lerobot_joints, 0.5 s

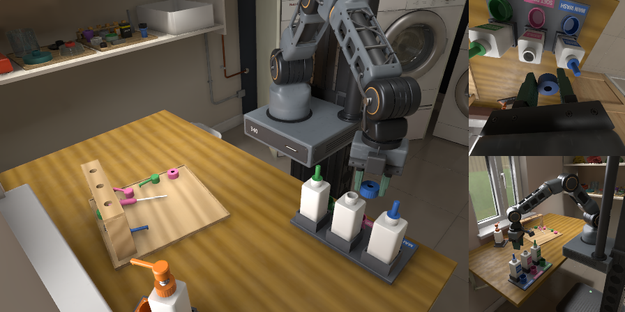R joints -61 34 85 0 61 -144, 313 450 215, 0 0 -100, -41 91 0, 35. Torso joints 535. Base. Camera 849 693 647, -51 -66 -55, -77 64 -5
{"j1.pos": -60.7, "j2.pos": 34.3, "j3.pos": 85.4, "j4.pos": -0.2, "j5.pos": 60.5, "j6.pos": -143.6, "grip.pos": 37, "t1.pos": 535.5, "forward.pos": 0.0, "left.pos": 0.0, "turn_left.pos": 0.0}

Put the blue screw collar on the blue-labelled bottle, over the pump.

{"j1.pos": -65.1, "j2.pos": 39.7, "j3.pos": 75.6, "j4.pos": 0.2, "j5.pos": 64.6, "j6.pos": -148.7, "grip.pos": 36, "t1.pos": 535.5, "forward.pos": 0.0, "left.pos": 0.0, "turn_left.pos": 0.0}
